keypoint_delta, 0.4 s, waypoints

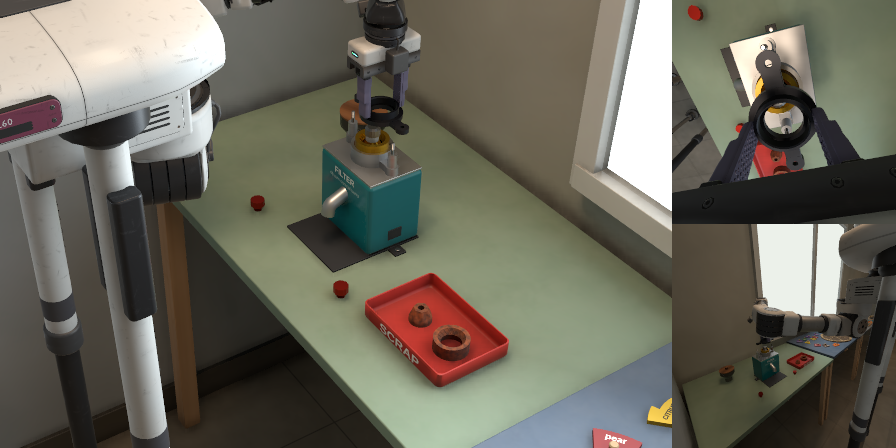R 89 953 1571, 0 100 -1, 83 0 55, 57. Base. Camera 1212, 1 61 79, 100 -2 0

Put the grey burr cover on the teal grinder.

R488519508508500507492501496 B500500500
